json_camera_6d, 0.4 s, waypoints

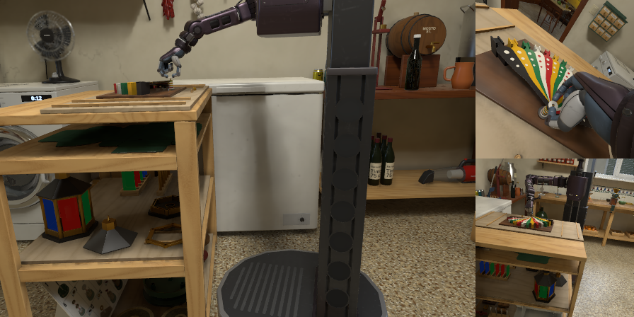R -253 -295 1269, 2 100 10, -100 2 -2, 7, tips 13 23 91, 15 48 92, 5 38 54, -8 35 49, -18 35 44. Base. Camera 944, -2 -96 -27
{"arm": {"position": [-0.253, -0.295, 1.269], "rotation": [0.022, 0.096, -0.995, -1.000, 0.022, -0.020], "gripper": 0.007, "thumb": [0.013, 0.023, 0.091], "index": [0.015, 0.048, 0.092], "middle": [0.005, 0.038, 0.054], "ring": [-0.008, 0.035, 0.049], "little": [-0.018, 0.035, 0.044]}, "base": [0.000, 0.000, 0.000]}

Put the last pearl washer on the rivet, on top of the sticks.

{"arm": {"position": [-0.252, -0.289, 1.270], "rotation": [0.021, 0.097, -0.995, -1.000, 0.021, -0.019], "gripper": 0.000, "thumb": [0.013, 0.025, 0.089], "index": [0.016, 0.044, 0.090], "middle": [0.005, 0.038, 0.054], "ring": [-0.008, 0.034, 0.049], "little": [-0.018, 0.035, 0.043]}, "base": [0.000, 0.000, 0.000]}
